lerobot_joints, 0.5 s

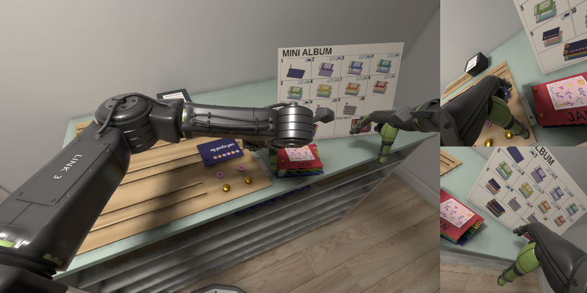R joints 85 73 -79 101 78 -61 20, 521 -367 895, 0 0 -100, 98 19 0, 96, tips 15 -12 123, 23 104 125, 6 106 126, -10 40 66, -22 39 59. L joints 88 0 -90 90 52 -102 116, 488 -79 862, 5 -9 -100, -88 -47 0, 72, tips 15 12 123, 16 -106 124, 6 -43 74, -10 -40 66, -21 -39 60. Torso joints 306. Base. Head 6 46. Camera 103 4 1276, 69 7 -72, 10 -100 0
{"right_j1.pos": 85.4, "right_j2.pos": 72.9, "right_j3.pos": -79.2, "right_j4.pos": 101.1, "right_j5.pos": 77.6, "right_j6.pos": -61.3, "right_j7.pos": 19.7, "right_grip.pos": 100, "right_thumb_x.pos": 14.6, "right_thumb_y.pos": -12.1, "right_thumb_z.pos": 123.0, "right_index_x.pos": 23.2, "right_index_y.pos": 103.9, "right_index_z.pos": 124.9, "right_middle_x.pos": 6.1, "right_middle_y.pos": 106.2, "right_middle_z.pos": 125.6, "right_ring_x.pos": -9.7, "right_ring_y.pos": 40.3, "right_ring_z.pos": 65.7, "right_little_x.pos": -21.5, "right_little_y.pos": 39.0, "right_little_z.pos": 59.3, "left_j1.pos": 88.4, "left_j2.pos": -0.2, "left_j3.pos": -90.0, "left_j4.pos": 89.8, "left_j5.pos": 52.5, "left_j6.pos": -102.2, "left_j7.pos": 115.9, "left_grip.pos": 75, "left_thumb_x.pos": 14.9, "left_thumb_y.pos": 12.1, "left_thumb_z.pos": 123.1, "left_index_x.pos": 15.7, "left_index_y.pos": -105.9, "left_index_z.pos": 123.7, "left_middle_x.pos": 6.0, "left_middle_y.pos": -43.4, "left_middle_z.pos": 74.1, "left_ring_x.pos": -9.7, "left_ring_y.pos": -40.0, "left_ring_z.pos": 66.2, "left_little_x.pos": -21.0, "left_little_y.pos": -39.3, "left_little_z.pos": 60.0, "t1.pos": 306.4, "forward.pos": 0.0, "left.pos": 0.0, "turn_left.pos": 0.0, "pan.pos": 5.7, "tilt.pos": 45.8}

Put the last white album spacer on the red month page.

{"right_j1.pos": 85.5, "right_j2.pos": 72.8, "right_j3.pos": -79.1, "right_j4.pos": 100.9, "right_j5.pos": 77.8, "right_j6.pos": -61.5, "right_j7.pos": 19.4, "right_grip.pos": 100, "right_thumb_x.pos": 14.6, "right_thumb_y.pos": -12.3, "right_thumb_z.pos": 123.5, "right_index_x.pos": 23.3, "right_index_y.pos": 105.9, "right_index_z.pos": 124.7, "right_middle_x.pos": 6.0, "right_middle_y.pos": 106.4, "right_middle_z.pos": 125.5, "right_ring_x.pos": -9.8, "right_ring_y.pos": 40.2, "right_ring_z.pos": 65.3, "right_little_x.pos": -21.3, "right_little_y.pos": 38.9, "right_little_z.pos": 59.4, "left_j1.pos": 87.4, "left_j2.pos": -2.0, "left_j3.pos": -90.6, "left_j4.pos": 87.8, "left_j5.pos": 51.4, "left_j6.pos": -101.7, "left_j7.pos": 116.9, "left_grip.pos": 75, "left_thumb_x.pos": 14.9, "left_thumb_y.pos": 12.1, "left_thumb_z.pos": 123.3, "left_index_x.pos": 15.7, "left_index_y.pos": -105.9, "left_index_z.pos": 123.9, "left_middle_x.pos": 6.0, "left_middle_y.pos": -43.4, "left_middle_z.pos": 74.0, "left_ring_x.pos": -9.6, "left_ring_y.pos": -40.2, "left_ring_z.pos": 66.3, "left_little_x.pos": -20.7, "left_little_y.pos": -39.3, "left_little_z.pos": 59.8, "t1.pos": 306.4, "forward.pos": 0.0, "left.pos": 0.0, "turn_left.pos": 0.0, "pan.pos": 5.7, "tilt.pos": 45.7}
